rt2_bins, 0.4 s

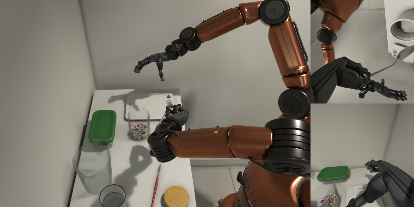R 566 -338 207, 38 60 -71, 85 -53 0, 81, tips 13 -24 95, 18 100 97, 3 100 99, -10 100 96. L 493 -130 225, 33 -93 -13, 93 30 23, 0, tips 14 -33 104, 22 -40 104, 6 -44 105, -8 -36 47. Camera 561 525 851, -2 -74 -68, -100 3 0

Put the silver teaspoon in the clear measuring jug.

0 128 128 128 128 128 128 0 128 132 131 128 125 130 128 127 129 128 128 128 162 147 154 126 150 182 255 128 128 128 128 128 128 128 128 128 128 128 128
